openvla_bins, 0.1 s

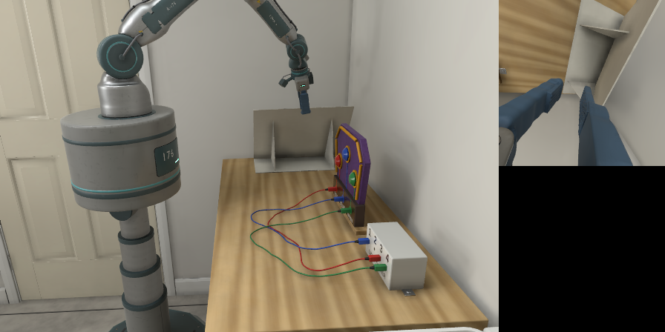R 218 -235 1518, 20 75 62, -3 -63 77, 33. Base. Camera 562, -3 -95 -32

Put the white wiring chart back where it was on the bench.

127 123 141 135 121 134 92 128 128 128
